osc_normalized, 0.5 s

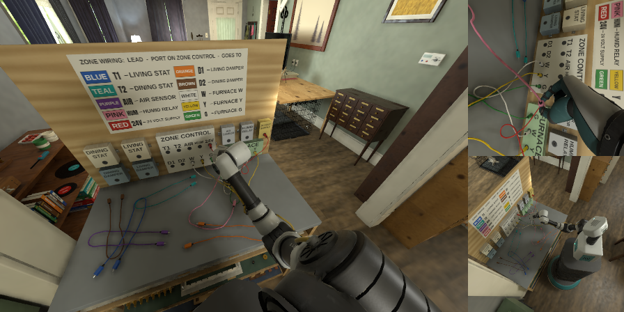R 541 -376 1049, 34 -56 -75, 84 55 -3, 0, tips 15 37 124, 21 58 126, 7 45 63, -10 43 56, -22 42 51. Base. Head -38 39. Camera 60 -57 1554, 61 -47 -63, -61 -79 0

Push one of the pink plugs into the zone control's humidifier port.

[0.464, 0.201, 0.169, -0.001, -0.032, 0.549, 1.00, 0.021, 0.005, -0.001, 0.000, 0.000, 0.000, 0.000, 0.000, 0.000, 0.000, 0.000, 0.000, 0.000, 0.000, 0.000, 0.000, 0.000, 0.000, 0.000, 0.000]
